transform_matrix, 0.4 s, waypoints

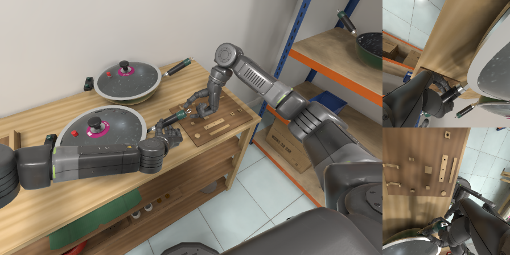R 510 -207 154, 15 88 -45, -43 -35 -83, 17, tips 15 25 124, 15 70 125, 7 44 74, -10 41 64, -22 40 58. L 520 -111 107, 97 -25 -2, 13 44 89, 24, tips 15 -27 124, 24 -66 126, 7 -66 125, -10 -43 55, -22 -42 51. Base. Head -22 50. Camera 65 -31 633, 59 -24 -77, -38 -93 0
right matrix: 0.890 -0.431 0.152 0.510 -0.320 -0.350 0.880 -0.207 -0.326 -0.832 -0.449 0.154; gripper: 0.017; thumb: 0.015 0.025 0.124; index: 0.015 0.070 0.125; middle: 0.007 0.044 0.074; ring: -0.010 0.041 0.064; little: -0.022 0.040 0.058
left matrix: 0.209 0.135 0.969 0.520 0.862 0.442 -0.248 -0.111 -0.462 0.887 -0.024 0.107; gripper: 0.024; thumb: 0.015 -0.027 0.124; index: 0.024 -0.066 0.126; middle: 0.007 -0.066 0.125; ring: -0.010 -0.043 0.055; little: -0.022 -0.042 0.051
base: 0.000 0.000 0.000
head: -0.385 0.871

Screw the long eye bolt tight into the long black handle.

right matrix: 0.943 0.294 0.153 0.510 0.005 -0.474 0.880 -0.208 0.332 -0.830 -0.449 0.154; gripper: 0.016; index: 0.015 0.069 0.125; middle: 0.006 0.044 0.073; ring: -0.010 0.040 0.066; little: -0.021 0.040 0.060
left matrix: 0.209 0.135 0.969 0.519 0.862 0.443 -0.248 -0.111 -0.463 0.886 -0.023 0.107; gripper: 0.009; thumb: 0.017 -0.042 0.120; index: 0.023 -0.060 0.124; middle: 0.006 -0.054 0.120; ring: -0.010 -0.043 0.056; little: -0.021 -0.042 0.051
